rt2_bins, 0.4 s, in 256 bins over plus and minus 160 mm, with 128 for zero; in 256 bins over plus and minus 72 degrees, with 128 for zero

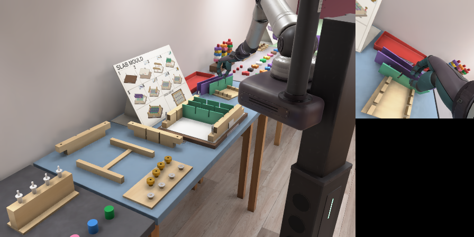R 682 -303 944, 17 3 -99, 98 14 17, 10, tips 15 34 124, 23 59 125, 6 59 125, -9 40 66, -22 39 60. Base. Camera -552 928 1524, 72 -54 -44, -60 -80 1

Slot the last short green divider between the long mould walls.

0 128 129 115 128 127 128 228 128 128 128 128 128 128 128 128 128 128 128 128 128 128 128 128 128 128
